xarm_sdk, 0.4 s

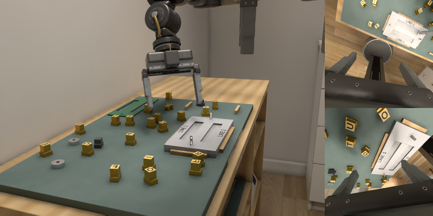R 468 -94 98, -19 40 -90, -93 -38 3, 110. L 313 52 248, 0 0 -100, 0 -100 0, 110. Base. Camera 337 671 307, 20 -94 -28, -98 -20 -3
right.set_servo_cartesian([467.8, -93.9, 97.9, 177.9, 26.3, -68.7])
right.set_gripper_position(850)
left.set_servo_cartesian([312.9, 51.5, 248.1, -180.0, 0.0, 0.0])
left.set_gripper_position(850)
base.move(0.0, 0.0, 0.0)

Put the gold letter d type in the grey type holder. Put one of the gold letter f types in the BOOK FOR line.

right.set_servo_cartesian([479.3, -87.0, 106.9, 181.0, 12.7, -53.4])
left.set_servo_cartesian([312.6, 51.3, 248.4, -180.0, 0.0, 0.0])
base.move(0.1, 0.0, 0.0)
